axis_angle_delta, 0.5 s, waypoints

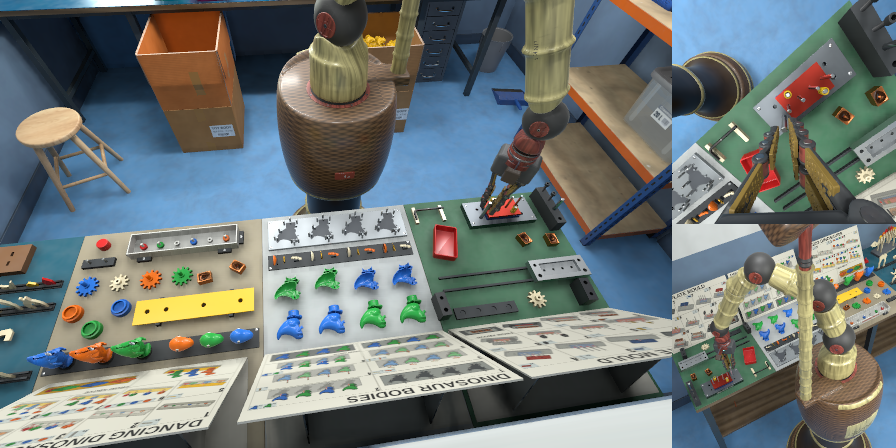R 388 374 93, 0 0 -100, 62 78 0, 16. Base. Camera 877 -134 800, -56 10 -83, 14 99 2

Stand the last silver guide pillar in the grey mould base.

position: 1.1 7.9 3.0; rotation: -0.03 0.02 1.00 5.7; gripper: 2.4
base: 0.0 0.0 0.0
